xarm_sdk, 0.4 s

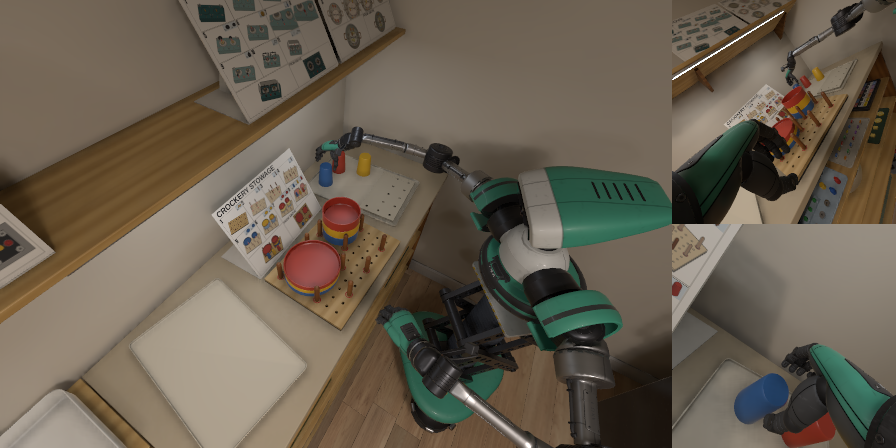R 574 -671 997, 11 -8 -99, 77 -62 14, 74, tips 15 2 124, 21 91 125, 4 91 125, -12 92 122, -27 90 109. L 461 140 1085, 10 -36 -93, -24 90 -37, 31, tips 15 -24 125, 21 -70 125, 3 -70 125, -13 -71 122, -28 -72 110. Base. Camera 684 465 1895, -10 -65 -75, -99 11 4
right.set_servo_cartesian([573.6, -670.9, 997.1, 172.1, -0.1, 51.2])
right.set_gripper_position(656)
right.move_thumb(15.2, 1.8, 124.3)
right.move_index(21.3, 90.9, 125.3)
right.move_middle(3.6, 90.9, 125.2)
right.move_ring(-12.2, 92.3, 121.8)
right.move_little(-27.1, 90.0, 108.9)
left.set_servo_cartesian([460.5, 139.6, 1084.6, -158.2, 0.1, -164.7])
left.set_gripper_position(275)
left.move_thumb(15.1, -24.0, 124.6)
left.move_index(21.3, -70.1, 125.4)
left.move_middle(3.5, -70.0, 124.9)
left.move_ring(-12.7, -70.6, 121.9)
left.move_little(-27.8, -72.4, 109.5)
base.move(0.0, 0.0, 0.0)

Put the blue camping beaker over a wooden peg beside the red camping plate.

right.set_servo_cartesian([573.1, -670.4, 970.6, 172.4, 0.1, 51.2])
right.set_gripper_position(507)
right.move_thumb(15.3, 10.7, 124.3)
right.move_index(21.3, 81.3, 125.2)
right.move_middle(3.6, 82.7, 125.2)
right.move_ring(-12.1, 85.4, 121.8)
right.move_little(-27.9, 86.8, 109.0)
left.set_servo_cartesian([460.5, 139.4, 1084.6, -158.2, 0.1, -164.7])
left.set_gripper_position(278)
left.move_index(21.3, -70.1, 125.0)
left.move_middle(3.5, -70.1, 124.9)
left.move_ring(-12.7, -70.8, 121.9)
left.move_little(-27.8, -72.5, 109.5)
base.move(0.0, -0.1, 0.0)
